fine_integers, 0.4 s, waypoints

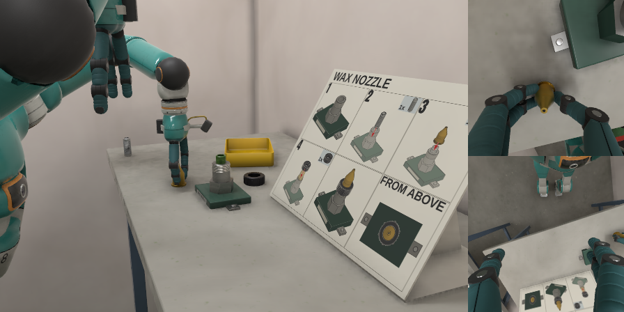R 361 -89 259, 0 0 -100, 0 100 0, 126, tips 0 -75 146, 12 74 147, -12 74 147. L 431 247 24, -1 0 -100, -10 -99 0, 20, tips 0 19 145, 12 -19 146, -12 -18 146. Base. Camera 491 -750 342, 7 96 -27, 100 -8 -2
36131,-8895,25900,27,31410,17,12610,0,-7488,14559,1151,7362,14674,-1152,7362,14674,43077,24739,2431,31372,-1578,-79,1992,0,1852,14459,1151,-1877,14612,-1152,-1825,14616,0,0,0

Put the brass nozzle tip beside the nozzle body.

36135,-8895,25900,28,31411,17,12610,0,-7487,14560,1151,7360,14675,-1152,7360,14675,43080,24740,2456,31338,-2252,-73,2494,0,2196,14498,1152,-2174,14630,-1151,-2158,14631,-11,0,1
